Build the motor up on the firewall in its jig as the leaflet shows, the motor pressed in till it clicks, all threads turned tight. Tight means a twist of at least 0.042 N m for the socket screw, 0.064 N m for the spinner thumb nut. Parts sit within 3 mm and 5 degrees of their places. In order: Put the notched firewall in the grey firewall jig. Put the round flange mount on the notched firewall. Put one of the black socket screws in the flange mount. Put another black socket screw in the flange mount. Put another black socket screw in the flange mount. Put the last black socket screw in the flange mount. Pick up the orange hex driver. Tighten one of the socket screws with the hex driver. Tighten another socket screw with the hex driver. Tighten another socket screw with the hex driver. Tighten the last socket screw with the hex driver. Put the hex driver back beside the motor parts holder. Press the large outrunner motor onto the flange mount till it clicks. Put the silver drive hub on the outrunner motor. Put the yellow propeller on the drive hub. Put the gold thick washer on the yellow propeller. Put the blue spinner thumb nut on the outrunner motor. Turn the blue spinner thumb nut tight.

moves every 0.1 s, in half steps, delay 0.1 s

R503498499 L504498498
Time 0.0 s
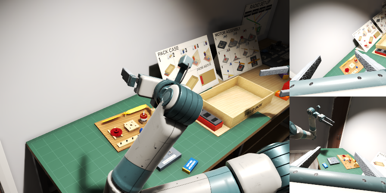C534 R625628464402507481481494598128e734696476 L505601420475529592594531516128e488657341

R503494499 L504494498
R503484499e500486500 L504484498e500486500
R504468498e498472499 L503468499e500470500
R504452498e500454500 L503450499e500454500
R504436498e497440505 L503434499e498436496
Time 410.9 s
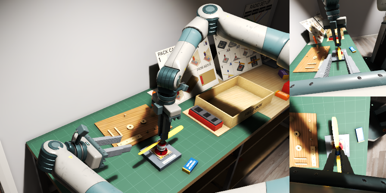C534 R526684446500600500547500412019e570584511 L490665416570537561566500425045e515645329

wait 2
R503500499499506502500
R503500499499544502500
R503500499500588500500e498500499
R503500499500624500500
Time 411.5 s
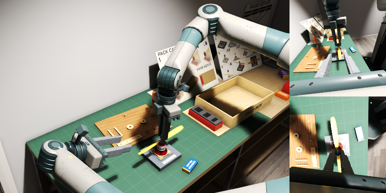C534 R526684446500600500532500405019e570585511 L490665416570537561566500425045e515645329

R503500499500642500500
R503500499500648500500e498506499
R502500501500652500500
R502500501500652500500e496502495
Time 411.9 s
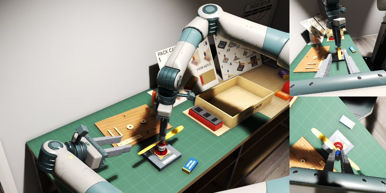C534 R526684446500600500449500414019e570584511 L490665416570537561566500425045e515645329

R502500501500654500500
R502500501500654500500
R502500501500654500500
R502500501501652498500e497506498
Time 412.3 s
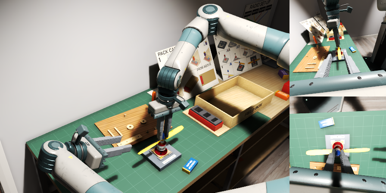C534 R526684446500600500405500468019e570585511 L490665416570537561566500425045e515645329

R502500501501652498500
R504500501501652498500
R504500501502652501500e496500495
R504500501502654501500
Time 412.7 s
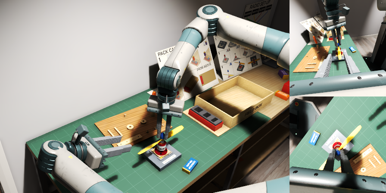C534 R526684446500600500411500546019e570585511 L490665416570537561566500425045e515645329

R503500499500654500500
R503500499500654500500e498502499
R503500499500652500500
R503498499500652500500
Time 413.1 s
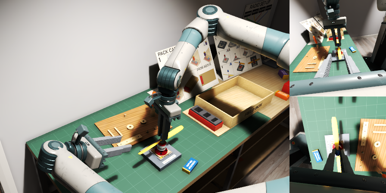C534 R526684446500600500481500598018e570585511 L490665416570537561566500425045e515645329

R503498499500652500500
R503498499500652500500e498504499
R503500499500652500500
R503498499501652498500
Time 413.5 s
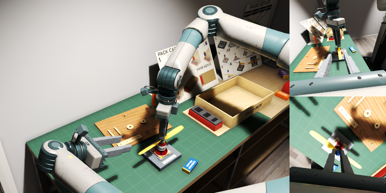C534 R526684446499600500549500587018e571586512 L490665416570537561566500425045e515645329

R503498499501654498500e497506498
R503498499501654498500
R503498499500646500500e498504499
R503498499500608500500
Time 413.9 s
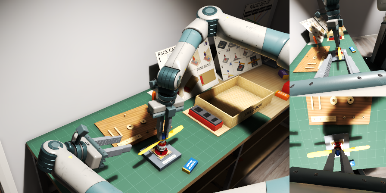C534 R526684446500600500597500525018e571587512 L490665416570537561566500425045e515645329

R503498499500564500500
hold
hold
hold
